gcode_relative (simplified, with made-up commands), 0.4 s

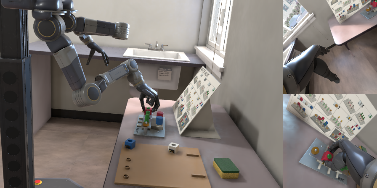R 522 -10 74, 0 0 -100, 98 -19 0, 29, tips 15 25 124, 23 69 125, 6 69 125, -10 43 56, -22 42 51. L 245 438 205, 0 0 -100, -100 0 0, 96, tips 15 12 123, 21 -106 124, 4 -106 125, -13 -107 122, -28 -104 102. Base. Camera 305 -1387 556, 12 95 -28, 99 -10 8

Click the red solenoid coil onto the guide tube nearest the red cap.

T1 G91 G1 X-0.6 Y0.4 Z6.2 A0.0 B0.0 C0.0 S14.6
T2 G91 G1 X-0.4 Y0.1 Z0.1
